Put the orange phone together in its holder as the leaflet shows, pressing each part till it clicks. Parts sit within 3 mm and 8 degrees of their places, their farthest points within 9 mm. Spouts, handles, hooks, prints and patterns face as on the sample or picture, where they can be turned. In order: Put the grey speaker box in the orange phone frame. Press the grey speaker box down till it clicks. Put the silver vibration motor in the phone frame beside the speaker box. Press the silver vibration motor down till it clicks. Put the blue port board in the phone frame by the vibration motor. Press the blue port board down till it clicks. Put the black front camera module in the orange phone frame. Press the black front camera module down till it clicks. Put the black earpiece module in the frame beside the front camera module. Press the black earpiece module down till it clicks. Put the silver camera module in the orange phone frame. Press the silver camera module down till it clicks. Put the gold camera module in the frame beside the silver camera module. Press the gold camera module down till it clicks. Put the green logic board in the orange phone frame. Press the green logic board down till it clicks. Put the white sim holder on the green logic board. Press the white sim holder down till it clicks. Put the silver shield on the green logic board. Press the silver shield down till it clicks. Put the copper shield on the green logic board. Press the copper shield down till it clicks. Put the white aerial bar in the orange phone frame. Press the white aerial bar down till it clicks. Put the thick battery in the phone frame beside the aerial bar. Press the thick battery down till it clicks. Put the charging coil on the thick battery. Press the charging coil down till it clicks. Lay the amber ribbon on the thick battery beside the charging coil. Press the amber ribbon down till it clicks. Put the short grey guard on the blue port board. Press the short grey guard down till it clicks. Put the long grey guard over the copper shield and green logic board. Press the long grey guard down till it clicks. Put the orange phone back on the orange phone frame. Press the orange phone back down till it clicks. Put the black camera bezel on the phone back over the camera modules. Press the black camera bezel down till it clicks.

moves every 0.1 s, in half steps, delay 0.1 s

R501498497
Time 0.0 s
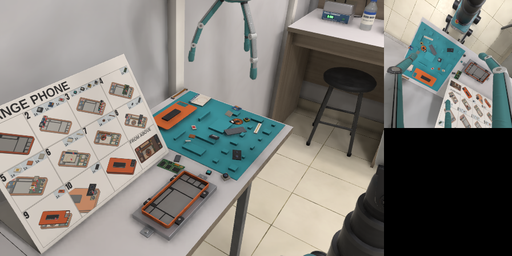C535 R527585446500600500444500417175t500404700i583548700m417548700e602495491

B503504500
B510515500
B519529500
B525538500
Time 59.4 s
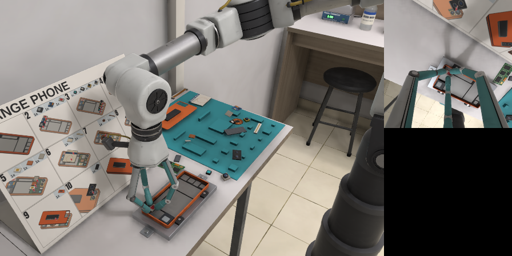C535 R480650385500600500560500580013t500487699i511507699m488507699e538559450

R502478499t500499500i500499500
R502484499t500501500
Ri498499499
hold
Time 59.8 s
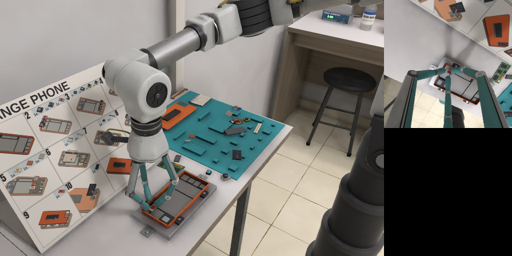C535 R480646385500600500560500580016t500486699i513507700m488507699e538558451

Ri499500500
hold
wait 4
R509498496500528500500t500504500i496498500m503498500
R519498492500558500500t500508497i488493495m511493496
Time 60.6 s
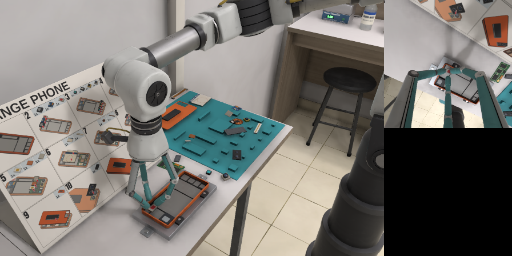C535 R480646385500600500560500580014t500486699i512507700m488507699e537557451

R525498490500580500500t500501500i498499500m501499500
R526500489500584500500t500504499i494496498m506496498
R519516492500562500500t500514495i482490492m518490492
R511530495t500499500i499500500m501500500
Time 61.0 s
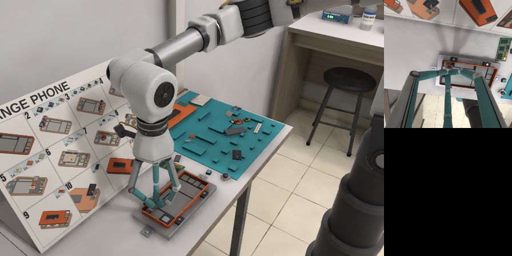C535 R483646384500600500585500553003t500491698i506504698m493503698e538559452

R506530498t500497502i504503502m497503502
R502518499
R499506498
R494502499i501500500
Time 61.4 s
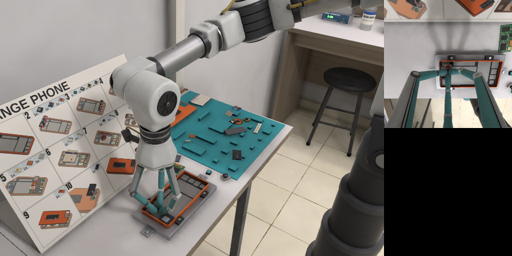C535 R485650383500600500592500540005t500490700i508505700m493504699e539561452

R492500498
R489498498
R489498498
R489498498
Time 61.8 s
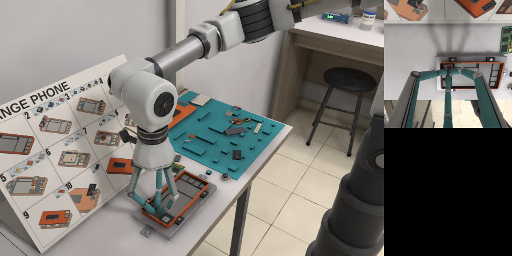C535 R483651383500600500592500540006t500491700i508504699m492505700e539561451

hold
hold
R501492497
R503486498
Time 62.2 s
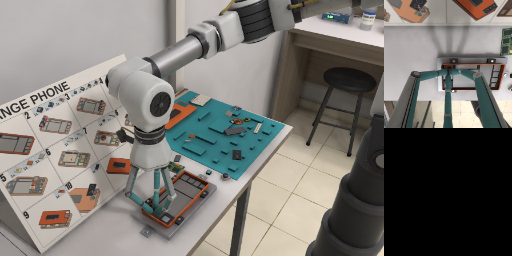C535 R482651383500600500592500540005t500491699i507505699m492505700e539561450

R503486498
hold
hold
hold
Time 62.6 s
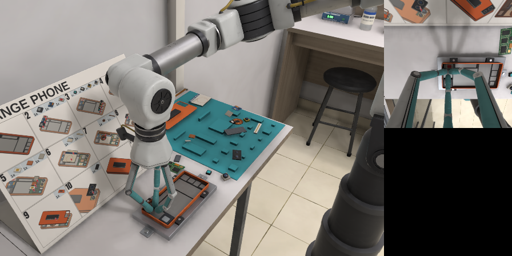C535 R482649383500600500592500540005t500491700i508504699m492505700e538560451

R502498499
hold
R505498507
R507498522
R512498535
R515498543
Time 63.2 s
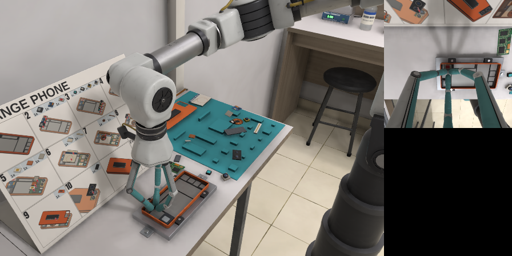C535 R483649385500600500592500540005t500491700i508504699m492505700e539560452

R513502537
R509508523
R504510509
hold
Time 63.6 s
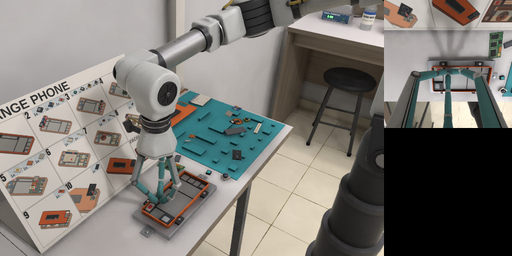C535 R484649390500600500592500540005t500491700i508504699m492505700e541560458

R501504497
R499502496
R497500492
R494498492
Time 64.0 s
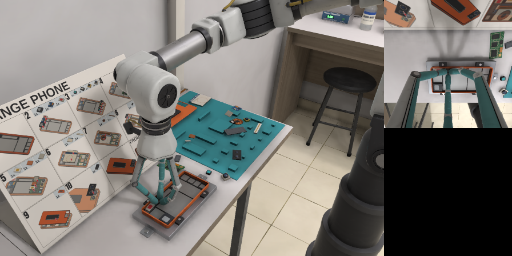C535 R484651391500600500592500540005t500491700i508504699m492505700e541561458

R494498492
R496498491
R497498492
hold
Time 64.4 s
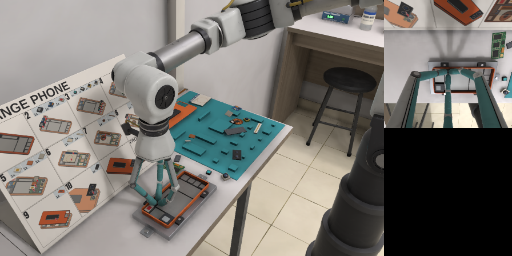C535 R483651390500600500592500540005t500491700i508504699m492505700e540561456

R499494496
R502488499
R503486501
hold
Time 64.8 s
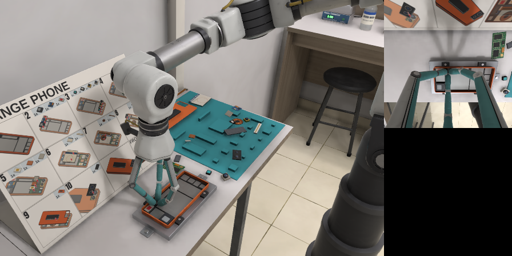C535 R483650389500600500592500540005t500491700i508504699m492505700e540561456

R502494499
hold
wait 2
R485498481t500503500i498499500m503498500
R469498468t500505500i496498500m504497500
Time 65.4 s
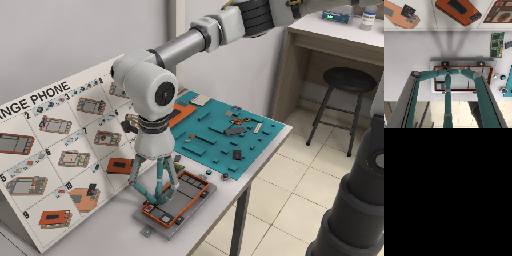C535 R483649390500600500592500540005t500491700i508504699m492505700e540560457

R470502467t500505500m505497500
R481508479t500504500i496498500
R493518493t500506498i494496498m507496497
R499526498t500506497i493496497m508495496
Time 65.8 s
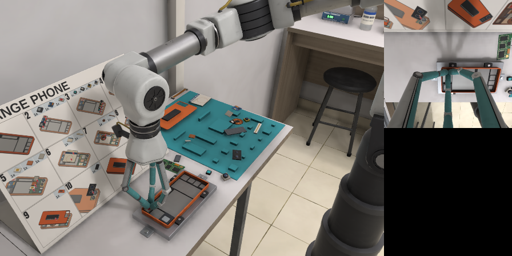C535 R480649386500600500592500540000t500494700i506504700m495503700e538560450

R502536499t500508497i491494496m510493496
R502546499t500509497i489493496m513492495
R503546501t500510497i488492496m514491494
Rt500511497i486491495m515489494
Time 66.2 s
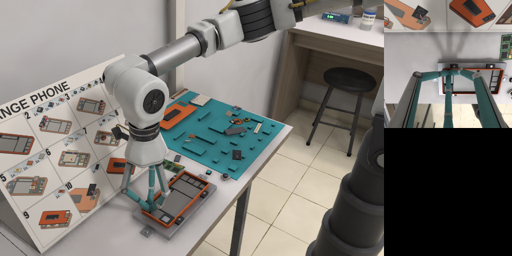C535 R479650385500600500592501540000t500496699i505504699m495505700e538561449

Rt500512496i485490494m517489493
hold
hold
hold
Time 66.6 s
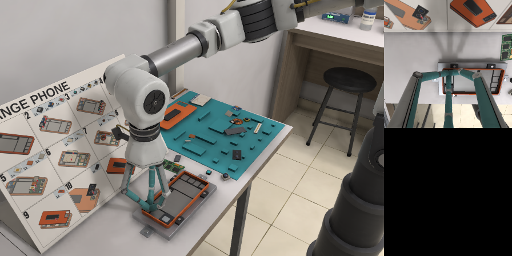C535 R479651385499600500592501540000t500497698i504504698m495505699e538561449

R503516501
R503486501
R501450502
R503418501
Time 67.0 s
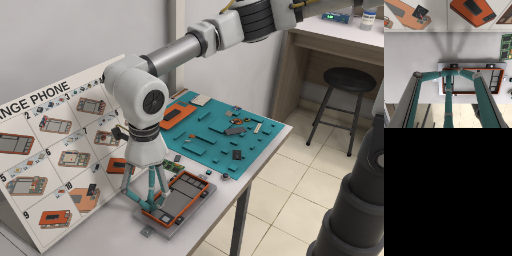C535 R479650385500600500592500540000t500497698i504504698m496505700e538561449

R504420499
R506452498i485491494
hold
hold
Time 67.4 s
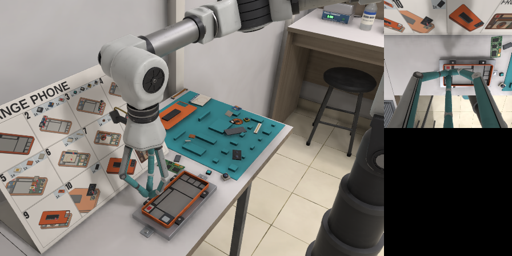C535 R479640385500600500592500540000t500496699i505503699m496504700e537555452

hold
hold
Rt500505499i494496498m507495497
Rt500504499m506495497
Ri494497498
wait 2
R512496518500506500500t500503498i496498498m505496497e510510522
R524494542500512500500t500494499i503502499m497500499e518510548
R543494577500524500500t500486500i511507500m488505500
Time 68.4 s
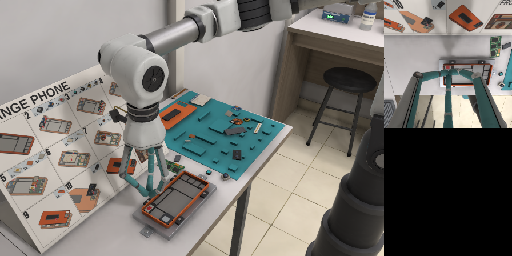C535 R479639386500600500592500540000t500495700i505503700m495504700e537555453

R557496601500536500500t500484500i513508500m486507500
R569496618500546500500
R573496624500552500500
R574498626499554498500i501500500m499501500
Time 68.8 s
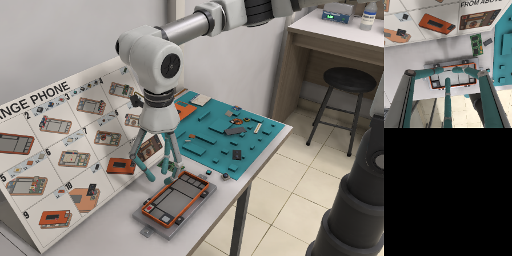C535 R487639400500600500597500523029t500479699i517511699m482510700e544557469

R574500626501556497500
R574500626501556497500
R573500625502556499500t500501500
R573500625502556499500
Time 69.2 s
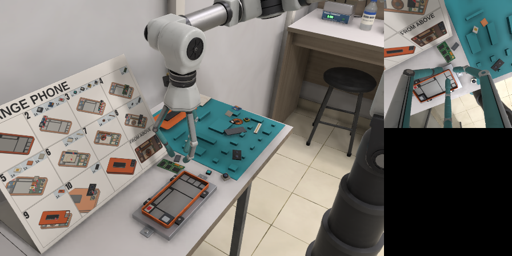C535 R499639421500600500600500492031t500478699i518511699m481511700e558557488

R571500626502558499500
R571502626501558497500
R571502626499558498500
R573502625500558500500
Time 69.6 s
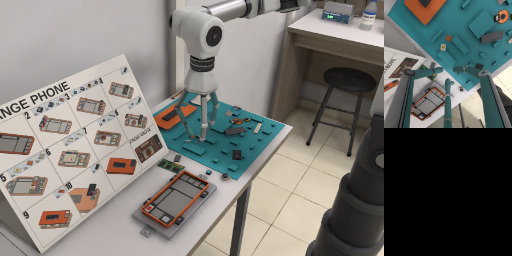C535 R510639442500600500592500461030t500479699i518511699m481511700e575557503

R573502624500558500500
R573502624502558499500
R573502625502556499500
R571502626502556499500
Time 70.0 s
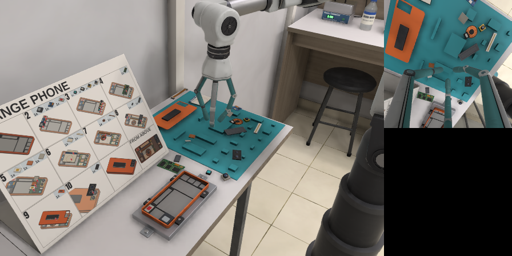C535 R522640463500600499574500433030t500479699i518511699m481511700e595556513

R573504625502556499500
R571504626502556499500e613474524
R572504623500554500500e609472518
R569504618500548500500
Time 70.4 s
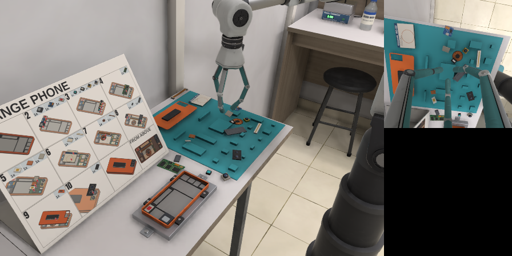C535 R532641481500600500553500415030t500479699i518511699m481511700e614553519

R565504609500542500500
R551504589502532499500
R538502566502522499500
R520502537
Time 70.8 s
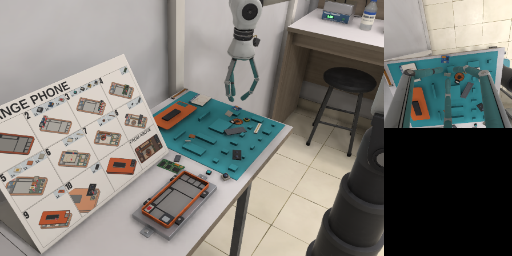C535 R544642502500600500527500404030t500479699i518511699m481511700e629549520

R511500517
hold
hold
hold
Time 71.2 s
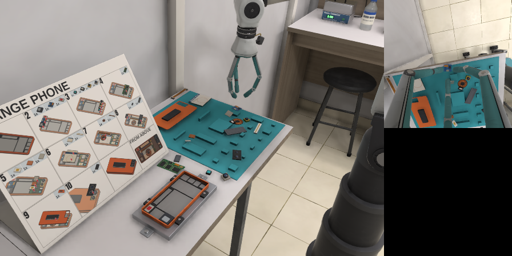C535 R547642507500600500522500402030t500479699i518511699m481511700e632548520

hold
hold
hold
R498496494
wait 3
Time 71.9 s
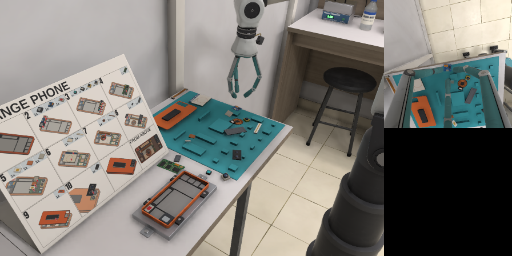C535 R547642507500600500522500402030t500479699i518511699m481511700e632548520

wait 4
R500536500
R500570500
R500578500
R500556500
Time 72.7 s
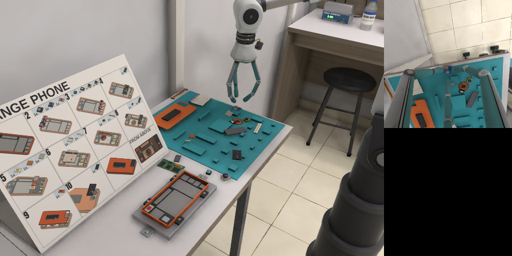C535 R547649507501600500522500402030t500479699i518511699m481511700e631550520

R501530497
R501516497
hold
hold
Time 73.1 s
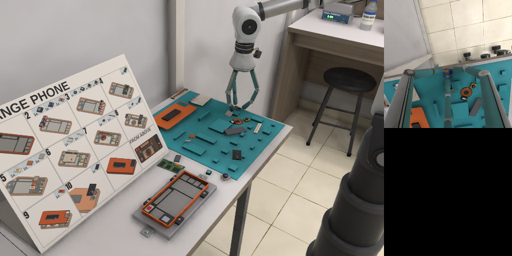C535 R547654507500600500522500402030t500479699i518511699m481511700e630553519

hold
R501500497500502500500t500502500i498499500m502499500
Rt500504500i496498500m504498500
hold
Rt500504500i496497500m504497500
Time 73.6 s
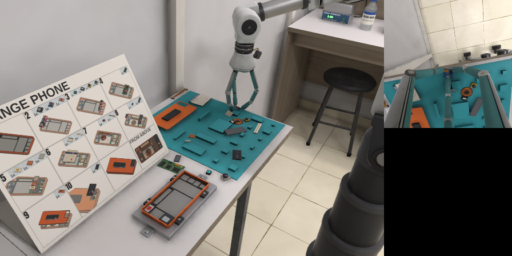C535 R547655507500600500522500402027t500481699i517510699m482511699e630553519

Rt500502500i497498499m504497499
R502500499t500506498i491495497m509495497
Rm509495497
Rt500506498i491494497m509495497
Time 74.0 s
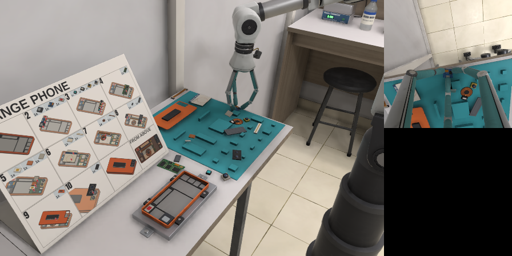C535 R547655507500600500521500402021t500484699i515509699m486508699e630553519

Rt500507498i490493497m509495497
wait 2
R502496499
R502490499
R501480497
R501472497
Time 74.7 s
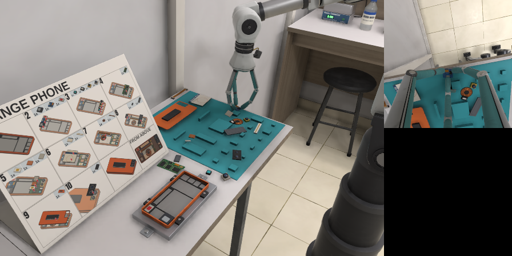C535 R547655508500600500521500402021t500484699i515509699m486508699e630553519

R501464497
R501464497
R501472497
R499482496
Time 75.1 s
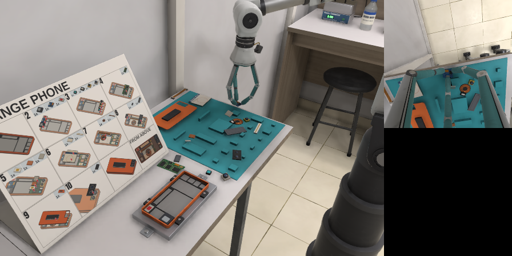C535 R547649508500600500521500402020t500484699i515509699m486508699e631551520

hold
hold
hold
R501498497
R495494486
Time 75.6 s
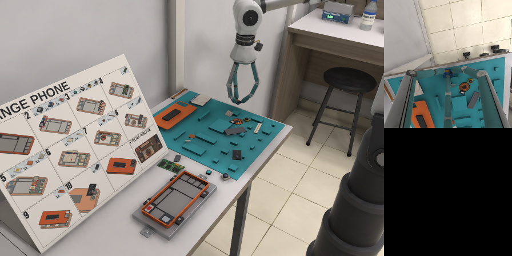C535 R547648507500600500521500402020t500484699i515509699m486508699e631551520

R486490469500498500500
R470484438e467502501
R456482407500496500500
R445482385500496500500
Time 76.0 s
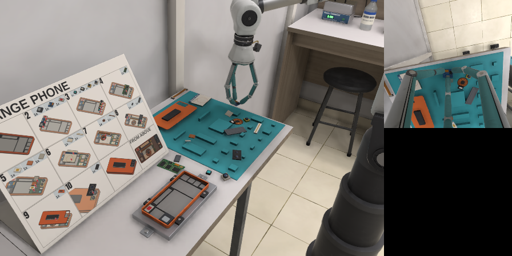C535 R544647502500600500522500402020t500484699i515509699m486508699e629551520

R439484372500494500500
R437486369500494500500
R436490367500494500500
R436492367500494500500e393526471
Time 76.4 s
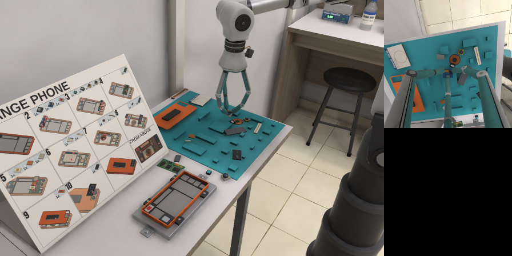C535 R534645482500600500525500403020t500484699i515509699m486508699e615555518

R436494367500494500500
R436494367500494500500
R436494367500494500500
R436494367501494502500
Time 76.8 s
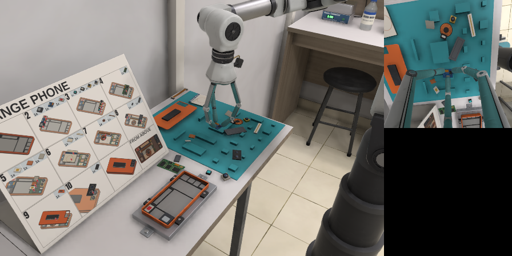C535 R523644461500600500528500404020t500484699i515509699m486508699e597559513

R436496367501494502500
R437498366500494500500
R436498367498494501500
R436500367498494501500
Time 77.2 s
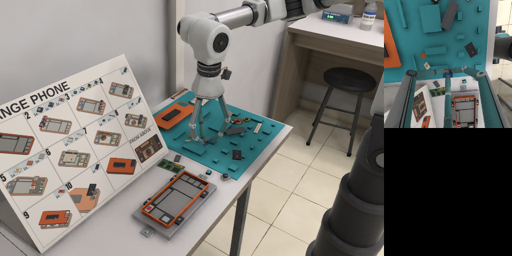C535 R513644440500600500531500405020t500484699i515509699m486508699e578564502

R436500367499494503500
R437502366501494502500e405506403
R437502366500492500500
R436502367
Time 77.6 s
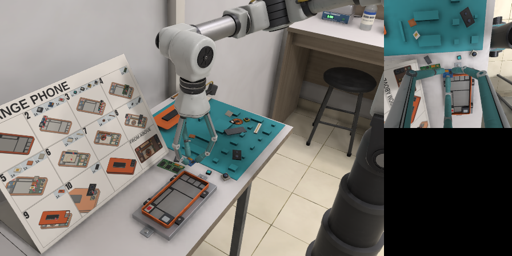C535 R503644421500600500534500406020t500484699i515509699m486508699e562566487

R436504367500494500500
R438506370501494502500
R443508377
R449510394499496503500
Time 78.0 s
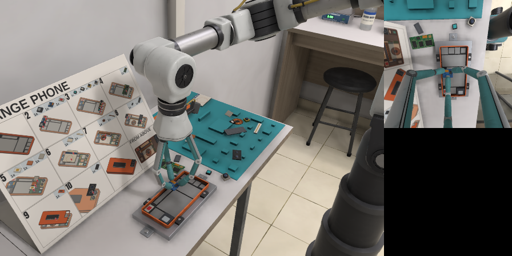C535 R493645400501600500538500407020t500484699i515509699m486508699e548567469

R462510417
R474508445
hold
hold
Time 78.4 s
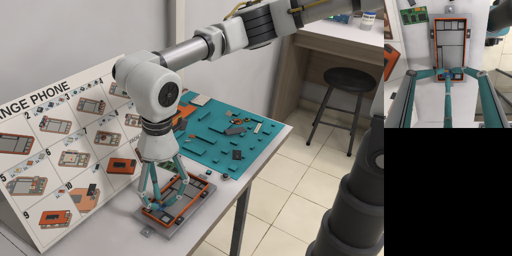C535 R485647385500600500539500408020t500484699i515509699m486508699e542567454

R499500496
hold
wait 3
R503498501
hold
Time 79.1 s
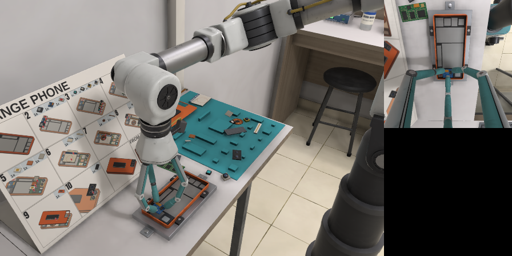C535 R485647384500600500539500408020t500484699i515509699m486508699e542567452

hold
hold
hold
R502512499
R502522499
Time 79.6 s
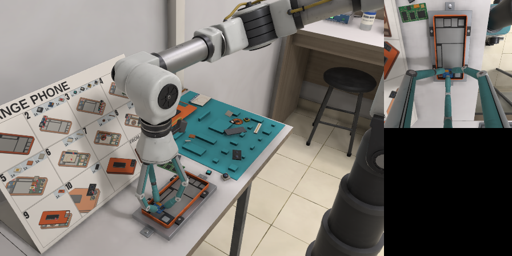C535 R485647384500600500539500408020t500484699i515509699m486508699e542567453

R502524499
R501516497
hold
hold
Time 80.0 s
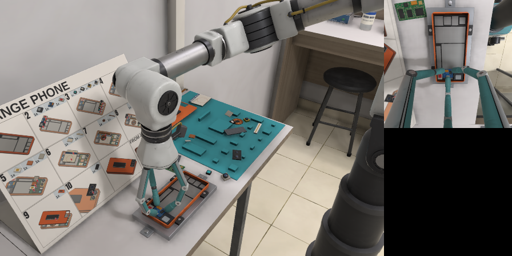C535 R485650384500600500539500408020t500484699i515509699m486508699e542568452

hold
Rt500506499i491495497m508496498
R502502499t500502499i495497498m504498499
R502498499t500498501i500500499m499501501
R502492499t500497501i502501501m497502501
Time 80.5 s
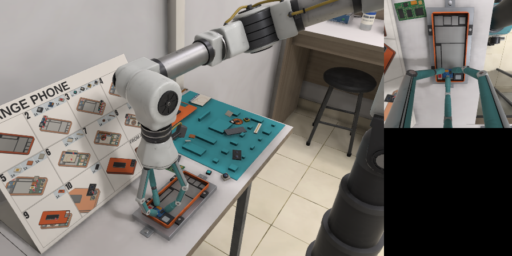C535 R485651384500600500539500408021t500484699i515509699m486508699e542568452

R502488499t500496501
R502486499i502501501
R501488497t500499500
hold
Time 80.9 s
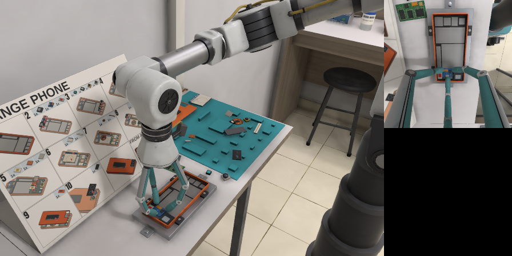C535 R485650384500600500539500408026t500480700i517510700m483509700e542568452

Rt500501500
hold
hold
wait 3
R506498505500460500500t500506500i495497500m505497500
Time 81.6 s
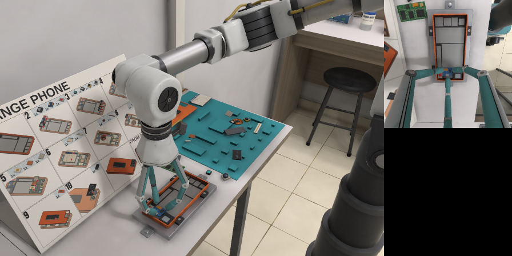C535 R485649384500600500539500408026t500481700i517510700m483510700e542567452

R508498512500422500500
R512498518500392500500t500506500i495497500m505497500
R514500520502380499500t500505498i494497498m506497498
R514498520500376500500t500501500i499499500m501499500
